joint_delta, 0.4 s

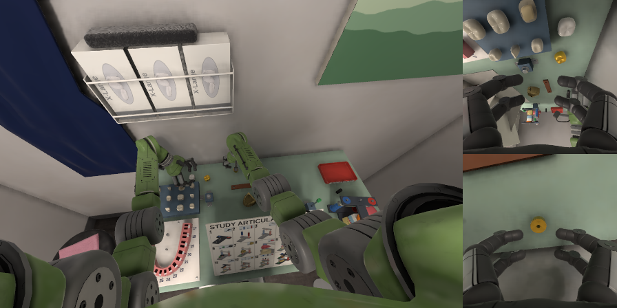R joints -13 19 29 29 23 -86 -45, 593 -92 833, 10 -1 -99, 12 99 0, 46, tips 18 -31 131, 18 31 131, -18 31 130, -18 -31 131. L joints 8 -6 61 35 164 127 -65, 491 136 938, -13 -50 -86, 97 -26 0, 49, tips 18 32 130, 18 -32 131, -18 -32 130, -18 32 131. Torso joints 840. Base. Head -7 56. Camera 105 -8 1675, 56 -7 -83, -12 -99 0

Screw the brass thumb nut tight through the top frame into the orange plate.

R502505491497497509495499t500500500i500499500m500500500r500500500 Lt500500500i500500500m500500500r500500500 B500500500
